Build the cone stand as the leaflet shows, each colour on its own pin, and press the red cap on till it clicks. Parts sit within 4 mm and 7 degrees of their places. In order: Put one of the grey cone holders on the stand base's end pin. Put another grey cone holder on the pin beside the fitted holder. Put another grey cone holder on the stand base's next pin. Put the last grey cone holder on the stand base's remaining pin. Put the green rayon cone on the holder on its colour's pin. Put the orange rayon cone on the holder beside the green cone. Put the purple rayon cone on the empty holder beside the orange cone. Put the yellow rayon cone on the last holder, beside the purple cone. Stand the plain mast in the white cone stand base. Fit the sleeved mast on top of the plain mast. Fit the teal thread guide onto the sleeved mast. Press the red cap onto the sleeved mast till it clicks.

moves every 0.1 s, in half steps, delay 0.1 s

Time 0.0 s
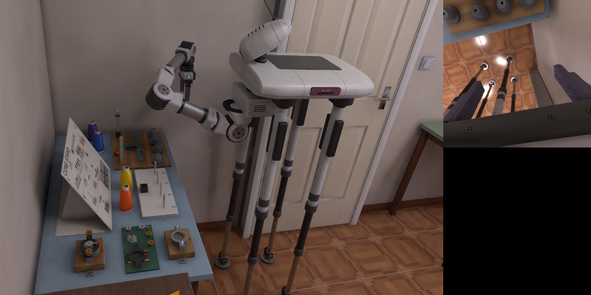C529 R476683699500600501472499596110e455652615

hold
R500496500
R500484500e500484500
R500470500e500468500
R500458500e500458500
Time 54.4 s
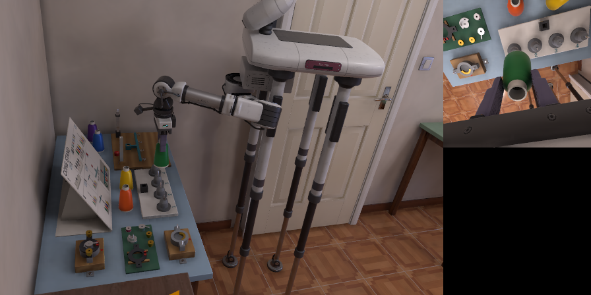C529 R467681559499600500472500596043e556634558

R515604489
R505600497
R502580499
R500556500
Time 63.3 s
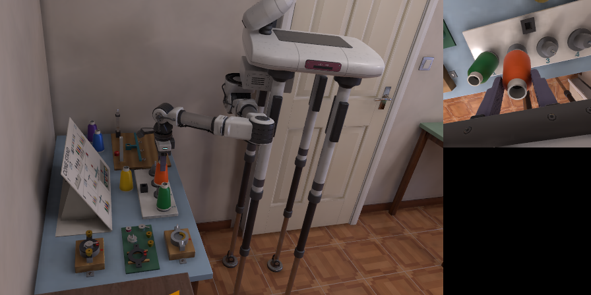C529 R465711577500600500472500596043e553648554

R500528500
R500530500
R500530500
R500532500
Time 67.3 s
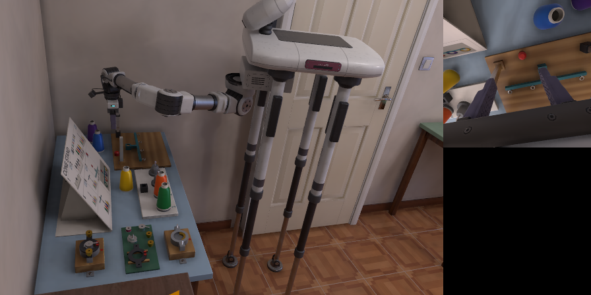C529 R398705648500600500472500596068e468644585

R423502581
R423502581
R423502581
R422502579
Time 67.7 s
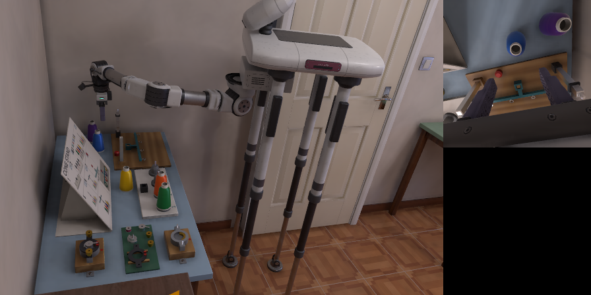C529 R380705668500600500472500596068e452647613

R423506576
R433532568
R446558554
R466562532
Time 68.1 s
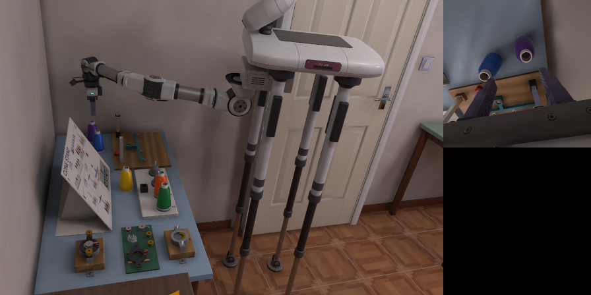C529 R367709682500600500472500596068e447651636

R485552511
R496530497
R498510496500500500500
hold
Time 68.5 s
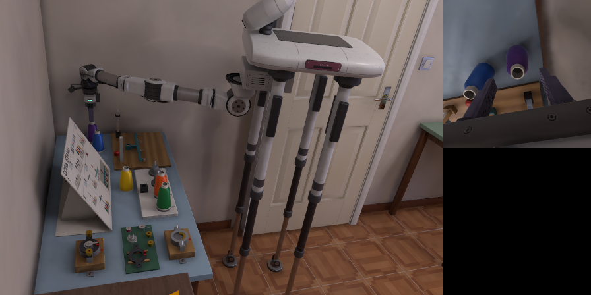C529 R364718685500600500472500596068e446657646

hold
R501516502
R501532502
R501548502
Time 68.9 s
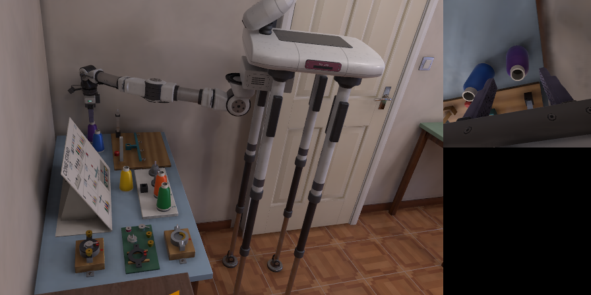C529 R364720685500600500472500596068e446658647

R501552502499498503500
R501546502
R500532500
R500516500
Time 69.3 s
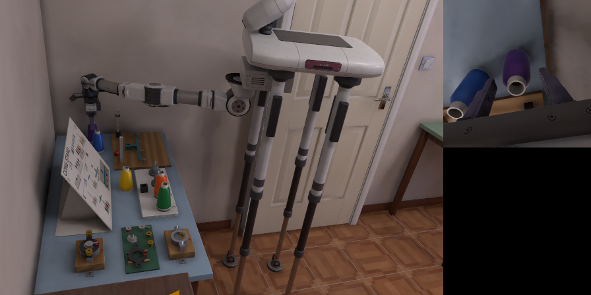C529 R364730685499600500471500596068e447663647

hold
hold
R500500500500500500472
R500500500
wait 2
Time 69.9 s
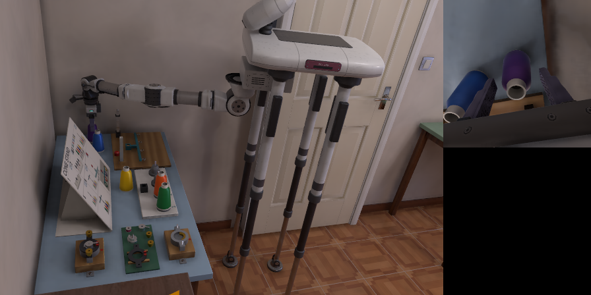C529 R364732685499600500471500596067e447664647

hold
hold
hold
hold
R500500500500500500494
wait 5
R500476500
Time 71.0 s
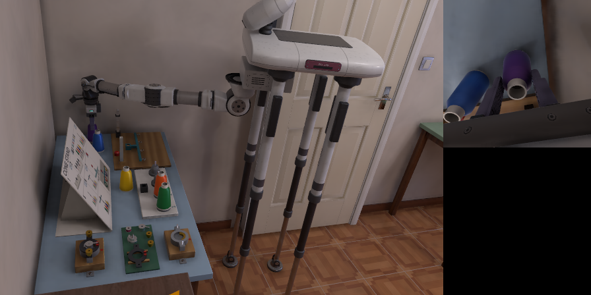C529 R364732685499600500471500596043e447664647

R500448500
R500420500
R500402500
R505392496
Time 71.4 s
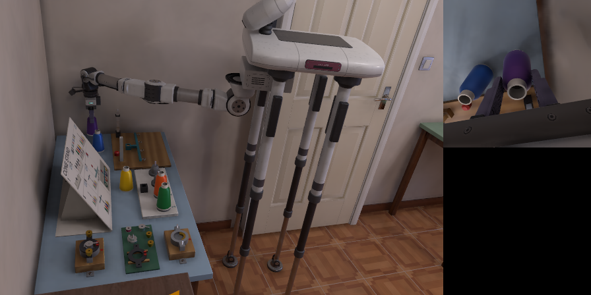C529 R364719685499600500471500596043e446659646

R511394490
R524402475
R540414463
R557436444
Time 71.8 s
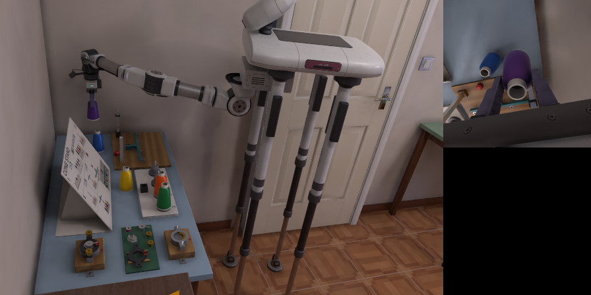C529 R368697682499600500471500596043e447647640

R570460433
R578482427
R580494426
R579500425
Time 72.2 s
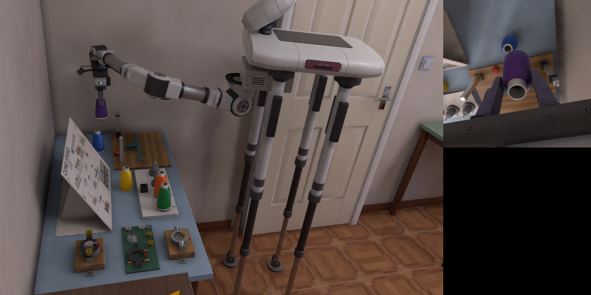C529 R383689667498600500471500596043e453640614

R579500425
R582500425
R582500425
R580500426
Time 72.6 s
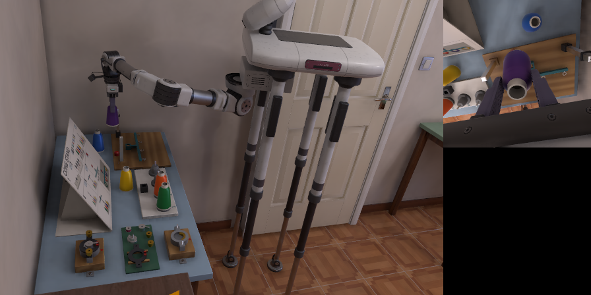C529 R400689651498600500471500596043e465637592

R579502425
R579502425
R580500426
R578500427
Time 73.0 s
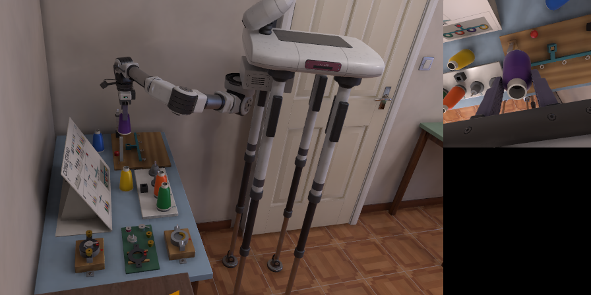C529 R420689633499600500471500596043e486637571

R578500427
R580500426502502499500
R580500426
R579500425
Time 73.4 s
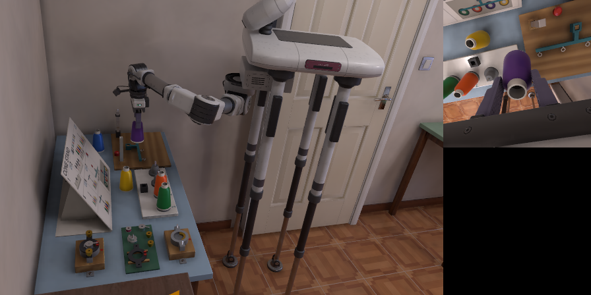C529 R435689619499600500472500596043e502638562

R577504425
R576514428
R572528432
R557554448
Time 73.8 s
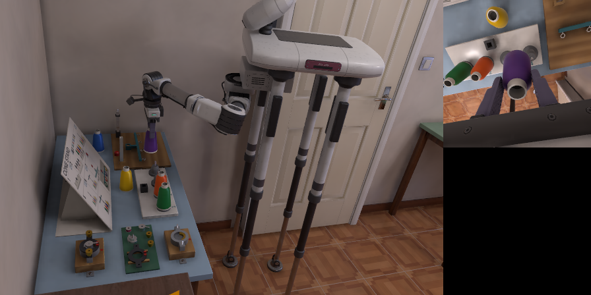C529 R451692603499600500472499596043e525641554

R541576465
R520572482
R505552493
R502526499
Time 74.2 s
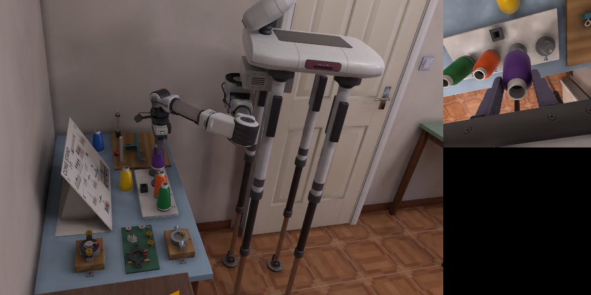C529 R459706596499600500472500596043e538650552

R500508500
hold
hold
R501506502
R503514505
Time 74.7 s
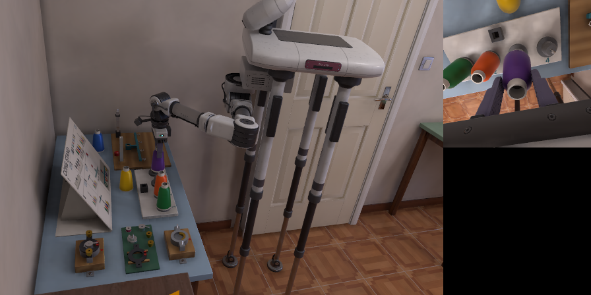C529 R459708596499600500472500596043e538652552

R500522504
R499524503
R500526500
R500528500
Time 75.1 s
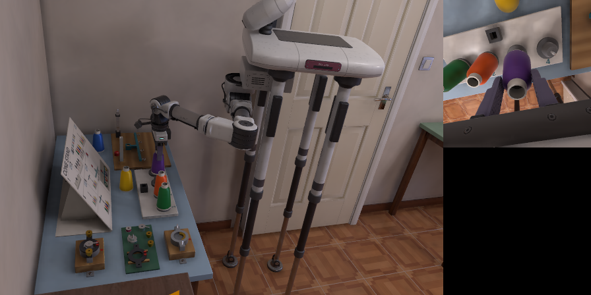C529 R459712597499600500472500596043e538654552

R500528500
R500530500
R500532500
R500534500
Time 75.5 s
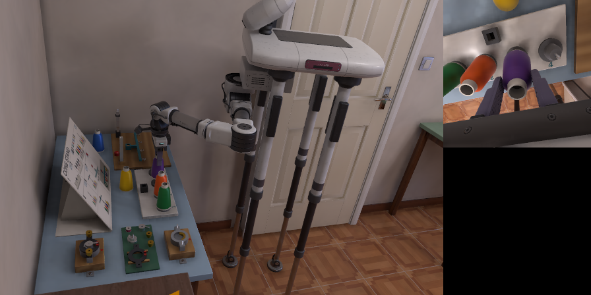C529 R459719597499600500472500596043e538657552

R500530500
R500524500
hold
R500504500
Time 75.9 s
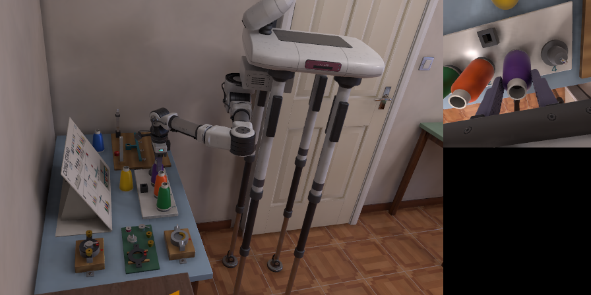C529 R459725597499600500472500596043e538660552

R500500500
hold
R500500500500500500525
hold
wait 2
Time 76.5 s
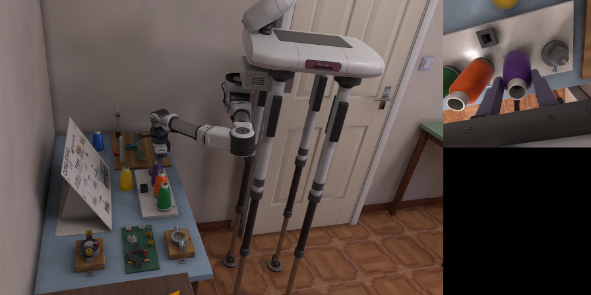C529 R459726597499600500472500596046e538660552

hold
hold
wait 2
R497478499
R488454497
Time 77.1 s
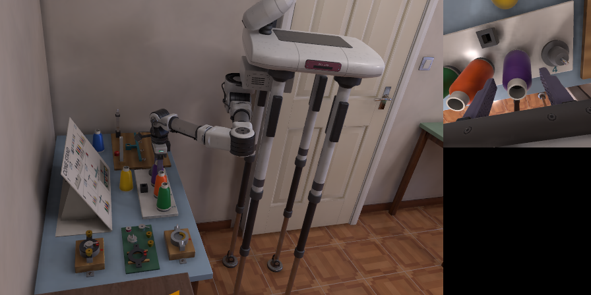C529 R459726597499600500472500596068e538660552

R462442489
R432446484
R410462479
R400480477
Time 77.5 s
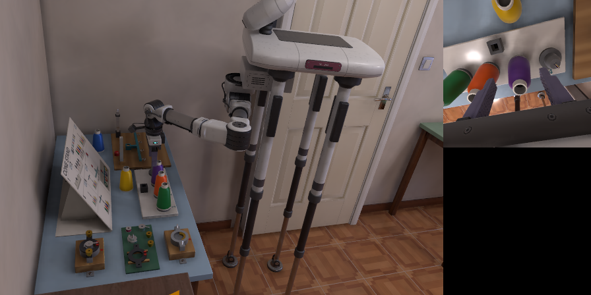C529 R448714594499600500472500596068e527654553

R400496477499500498500
R409508477
R441524484
R475536494
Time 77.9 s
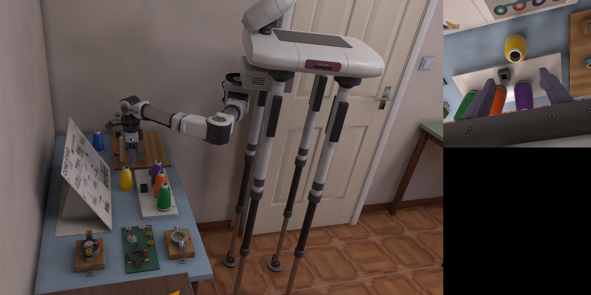C529 R430713590501600500472500596068e513653555

R495526498
R499510498
hold
hold
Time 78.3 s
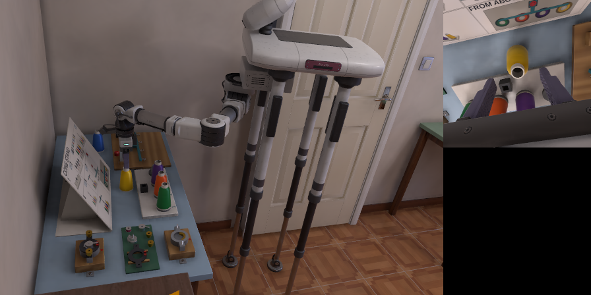C529 R427718589500600500472500596068e511656556

R501516502
R501534502
R501548502501500502500
R501554502
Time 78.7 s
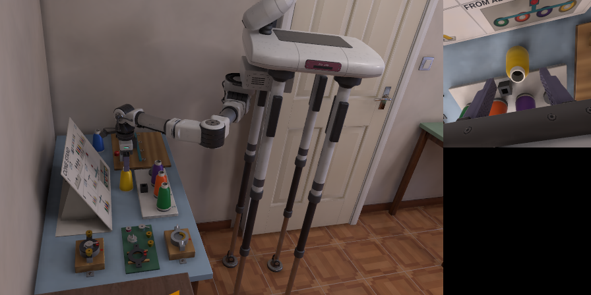C529 R427722589500600500472500596068e511657556

R502548499e503534501
R500534500e500526500
R500518500
hold
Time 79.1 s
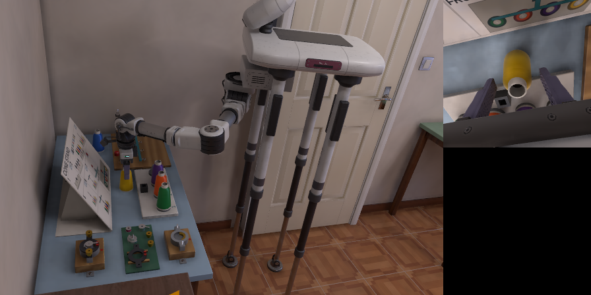C529 R427732589499600500472500596068e511663556

hold
R502500499500498500472
R500502500
hold
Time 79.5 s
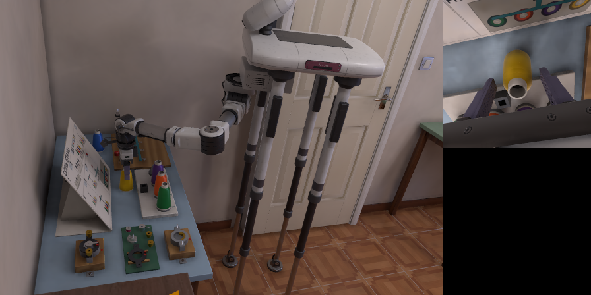C529 R427732589499600500471500596068e511664556

hold
hold
hold
R500500500500500500494
